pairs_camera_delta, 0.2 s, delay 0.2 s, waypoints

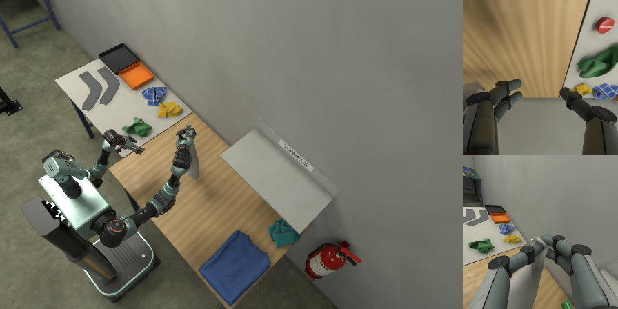R -231 -131 1635, 0 -68 73, 96 -21 -19, 0, tips 0 -4 141, 12 8 145, -12 9 145. L -573 -53 1945, 33 16 93, -61 -71 34, 60, tips 0 39 145, 12 -38 147, -12 -38 147. Base. Camera 1944, 10 -50 -86

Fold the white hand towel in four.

R: position x=+0 y=-5 z=-7 rotation rx=+1.0 ry=-1.8 rz=+2.3 thumb thumb_x=+0 thumb_y=+21 thumb_z=-14 index index_x=+0 index_y=-22 index_z=-12 middle middle_x=+0 middle_y=-22 middle_z=-11 | L: position x=+0 y=+0 z=+0 grip=+1 thumb thumb_x=+0 thumb_y=+0 thumb_z=+0 index index_x=+0 index_y=+0 index_z=+0 middle middle_x=+0 middle_y=+0 middle_z=+0 | base forward=+0 left=+1 turn_left=+0.0
